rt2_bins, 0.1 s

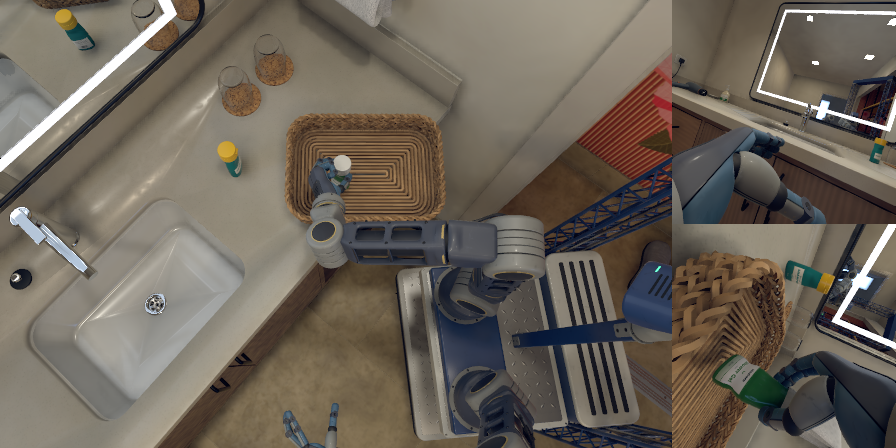R 525 -385 978, -61 -61 -50, 71 -71 0, 29, tips 13 16 104, 20 59 106, 6 58 106, -8 36 47. L 624 109 878, 12 -97 -22, -96 -5 -27, 81, tips 13 10 103, 18 -89 104, 3 -89 105, -11 -90 102. Camera 567 10 1934, -2 -28 -96, -100 8 0

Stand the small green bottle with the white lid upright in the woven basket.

0 128 128 124 128 128 128 211 128 128 128 128 128 128 128 128 128 128 128 128 128 128 128 128 128 128 0 128 128 128 128 128 128 128 128 128 128 128 128
